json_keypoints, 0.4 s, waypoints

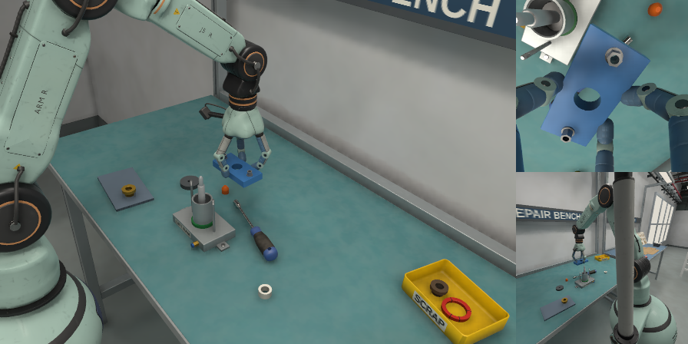R 455 -36 1024, 1 0 -100, 100 -3 1, 51, tips 0 -47 147, 21 16 144, -21 16 144. Base. Camera -123 -710 1591, 57 61 -55, 74 -67 3
{"arm": {"points": [454.2, -36.1, 1143.9, 419.7, -35.1, 1023.7, 490.3, -37.4, 1024.1], "thumb": [0.0, -47.1, 146.9], "index": [20.6, 16.1, 143.9], "middle": [-21.0, 16.4, 143.8]}, "base": [0.0, 0.0, 0.000]}

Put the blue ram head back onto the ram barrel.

{"arm": {"points": [392.2, -10.9, 1174.6, 363.9, -9.3, 1054.8, 419.4, -11.6, 1054.5], "thumb": [0.0, -12.9, 136.8], "index": [19.6, -4.9, 138.9], "middle": [-19.1, -5.2, 137.9]}}
